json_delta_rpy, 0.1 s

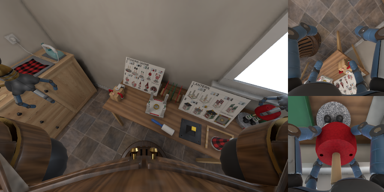R 395 -932 207, 6 -2 -100, 94 35 5, 103, tips 0 -62 178, 62 0 179, 0 61 179, -60 1 178. L 441 646 343, 0 0 -100, 45 89 0, 130, tips 0 75 179, 74 0 179, 0 -74 179, -75 0 179. Base. Head 0 57. Camera 103 -2 868, 54 0 -84, 0 -100 0

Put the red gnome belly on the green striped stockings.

{"right": {"position": {"x": 0.4, "y": -3.0, "z": -2.7}, "grip": 0.45}, "left": {"grip": 0.67}}
